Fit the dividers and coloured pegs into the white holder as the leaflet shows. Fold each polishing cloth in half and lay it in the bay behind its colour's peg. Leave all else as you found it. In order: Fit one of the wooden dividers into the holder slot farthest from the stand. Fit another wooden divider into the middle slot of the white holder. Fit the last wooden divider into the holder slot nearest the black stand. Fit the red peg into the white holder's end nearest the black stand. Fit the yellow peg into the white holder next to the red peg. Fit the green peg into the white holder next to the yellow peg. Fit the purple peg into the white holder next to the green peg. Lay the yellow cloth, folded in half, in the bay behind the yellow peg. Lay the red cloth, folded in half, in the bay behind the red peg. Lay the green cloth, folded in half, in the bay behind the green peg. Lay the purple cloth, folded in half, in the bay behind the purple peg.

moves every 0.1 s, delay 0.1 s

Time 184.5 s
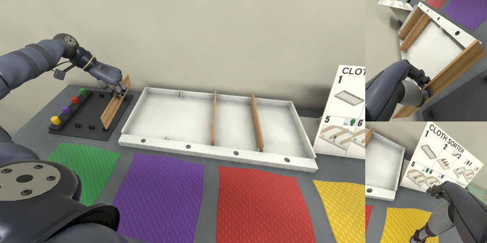C546 R615584298500600500553500585096t515488623i521606624m504606625r487607622l472604602e630574212 L437606387503598518401499516000t516460623i523446626m506447624r490458556l478458551e388555312 E532546

L545499495
L546499495t504461477r500499500
L546499495
L545500495e514509515
L545500495e517508517
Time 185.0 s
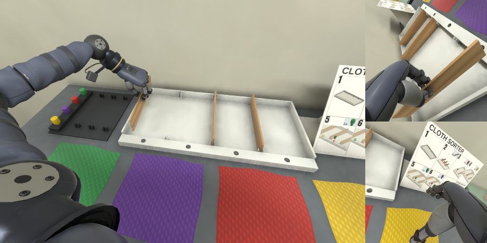C546 R615584298500600500553500585096t515488623i521606624m504606625r487607622l472604602e630574212 L462606385503598519401500516000t516460623i523446626m506447624r490457556l478458551e393560318 E532546

L545499495e519507518
L542500495e519509516
L537501496e518509514
L528503496
L519502497
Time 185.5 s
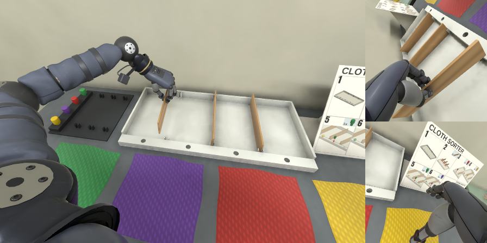C546 R615584298500600500553500585096t515488623i521606624m504606625r487607622l472604602e630574212 L485606382503598518401500517000t516460623i523446626m506447624r490457556l478458551e403565327 E532546

L510503498
L504502500
L501501500
Lt503461476m499518489
hold
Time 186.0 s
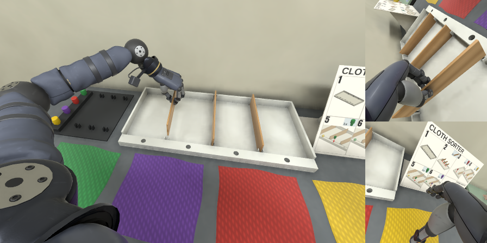C546 R615584298500600500553500585096t515488623i521606624m504606625r487607622l472604602e630574212 L491607381503598519401500516000t516460623i523446626m506447624r490457556l478458551e406567329 E532546

hold
L500501500500501500500
L500502500499502499500
L500502499499503499500
L500502499
